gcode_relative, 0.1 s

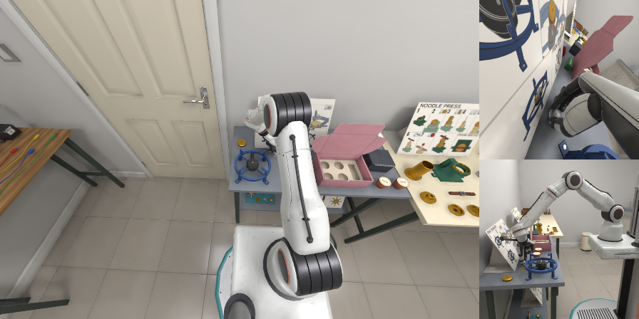R 662 -28 24, 0 -5 -100, -9 -99 5, 20, tips 23 43 177, 35 81 178, 9 88 179, -14 61 80, -31 59 72. Base. Camera 15 160 829, 58 3 -81, 5 -100 0

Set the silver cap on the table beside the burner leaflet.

G91 G1 X0.0 Y0.0 Z0.0 A0.0 B0.0 C0.0 S32.8
M100 (thumb) -1.0 -1.4 0.0
M100 (index) -1.1 5.7 0.0
M100 (middle) 0.0 1.7 -0.1
M100 (ring) 0.0 1.0 3.0
